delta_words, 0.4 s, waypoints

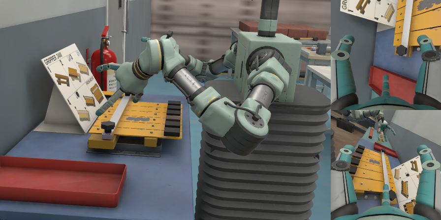R -33 268 1561, -21 7 -98, -98 5 21, 142, tips 0 -82 147, 71 41 147, -71 41 147. L -140 302 1101, -57 60 56, 81 33 48, 142, tips 0 82 147, 71 -41 147, -71 -41 147. Base. Camera 516, 2 30 95, 100 -5 0

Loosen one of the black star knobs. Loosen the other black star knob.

R tipaway 0m500500500 L right 1 down 2 near 10 tipnear 7 cw 8 B500500500
